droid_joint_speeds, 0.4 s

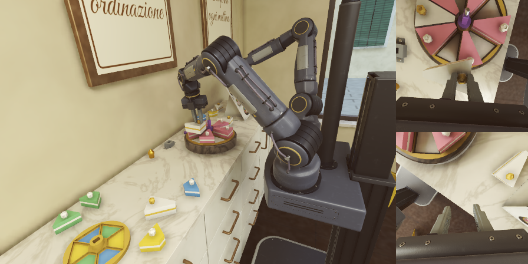R joints 25 8 12 105 -23 64 -47, 388 -349 171, 1 1 -100, 68 -73 0, 42. L joints -16 43 17 75 -20 72 -48, 507 -5 181, -5 -18 -98, -99 -8 6, 18. Torso joints 571. Base. Camera 34 826 516, 46 -80 -38, -88 -47 -8

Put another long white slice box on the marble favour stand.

[0.01, -0.02, -0.01, 0.01, -0.01, 0.01, -0.09, 0.62, -0.16, 0.15, 0.29, 0.05, -0.12, 0.20, -0.77, 0.88, 0.000, 0.000, 0.000, 0.000]
